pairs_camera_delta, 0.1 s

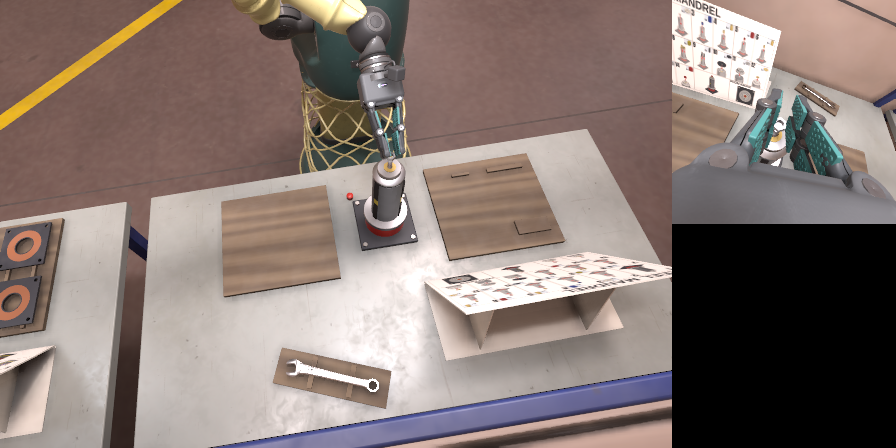R 112 -153 820, 20 98 8, -98 21 -4, 16. Base. Camera 993, -6 -45 -89

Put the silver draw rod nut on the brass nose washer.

position x=+0 y=+1 z=+2 grip=-6 | base forward=+0 left=+0 turn_left=+0.0
